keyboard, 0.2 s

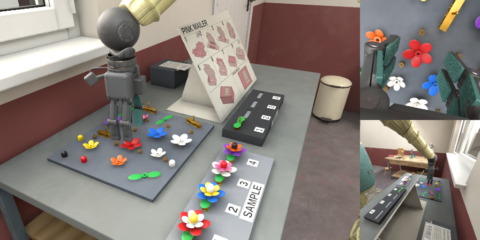R -126 340 592, 0 100 0, 20 0 98, 67. Base. Camera 404, 0 48 88, 100 -1 0

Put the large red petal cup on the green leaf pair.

> f4 s1 x6
